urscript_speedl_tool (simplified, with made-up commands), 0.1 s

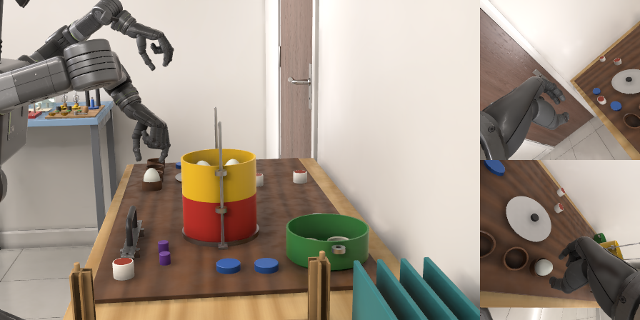R -235 362 1532, -8 97 -25, 99 4 -16, 28, tips 15 17 124, 14 76 126, 7 43 74, -10 40 66, -22 39 59. L -248 156 1876, 26 97 -3, -96 26 8, 25, tips 15 -27 125, 23 -66 125, 7 -67 125, -10 -40 66, -22 -39 59. Base. Camera 456, 0 24 97, 100 2 0

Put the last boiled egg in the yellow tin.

right: speedl(in_tool([0.014, 0.017, 0.068, -0.02, -0.07, 0.10]), a=5)
right: rq_move(162)
right: set_thumb([0.000, 0.000, 0.000])
right: set_index([0.000, 0.000, 0.000])
right: set_middle([0.000, 0.000, 0.000])
right: set_ring([0.000, 0.000, 0.000])
right: set_little([0.000, 0.000, 0.000])
left: speedl(in_tool([0.000, 0.000, 0.000, 0.00, 0.00, 0.00]), a=5)
left: rq_move(189)
left: set_thumb([0.000, 0.000, 0.000])
left: set_index([0.000, 0.000, 0.000])
left: set_middle([0.000, 0.000, 0.000])
left: set_ring([0.000, 0.000, 0.000])
left: set_little([0.000, 0.000, 0.000])
set_base([0.000, 0.000, 0.00])
